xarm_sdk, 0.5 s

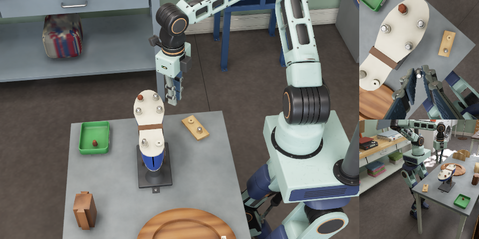R 373 -159 272, 0 -1 -100, -60 -80 1, 15. Base. Camera 447 863 1267, -6 -68 -73, -99 10 -2
arm.set_servo_cartesian([372.7, -159.0, 271.9, 179.5, -0.4, -37.2])
arm.set_gripper_position(93)
base.move(0.0, 0.0, 0.0)

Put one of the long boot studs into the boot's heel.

arm.set_servo_cartesian([429.1, -50.8, 275.6, 180.0, -0.3, -6.7])
arm.set_gripper_position(64)
base.move(-0.1, 0.0, 0.0)
